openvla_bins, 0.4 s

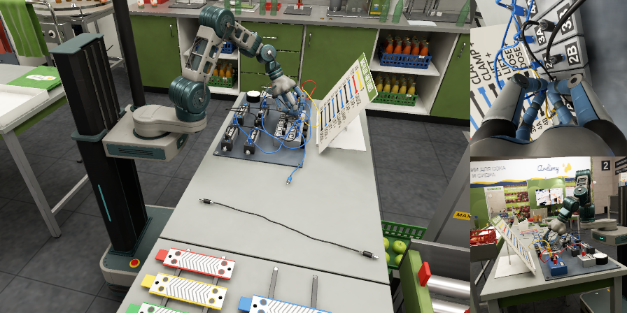R 250 -189 1378, 48 85 22, -8 -21 98, 6, tips 0 -16 156, 10 0 153, 0 10 152, -21 0 157. Base. Camera 1584, -1 -81 -59

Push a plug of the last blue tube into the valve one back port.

141 130 124 128 112 116 0 128 128 128 128 128 128 128 128 128 128 128 128 128 128 128
